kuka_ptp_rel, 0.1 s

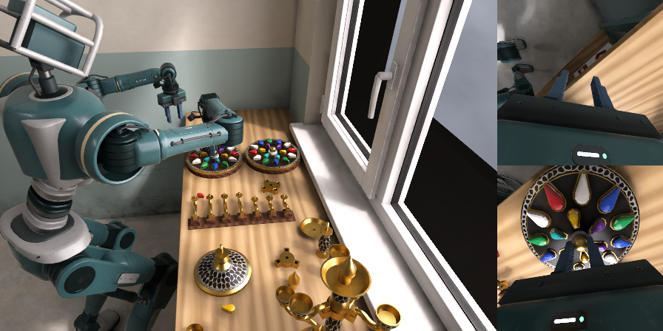R joints 83 21 -94 78 -96 83 -62, 521 -87 745, 0 -2 -100, 87 49 0, 25. L joints 71 27 -65 71 -112 98 116, 569 182 783, 1 0 -100, 98 -22 1, 43. Torso joints 262. Base. Camera -339 -916 1505, 65 50 -57, 61 -79 0

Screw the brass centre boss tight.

R: PTP_REL {A1 -0.28, A2 -0.13, A3 0.43, A4 -0.29, A5 -0.16, A6 0.41, A7 11.79}
R: GRIP(21.4)
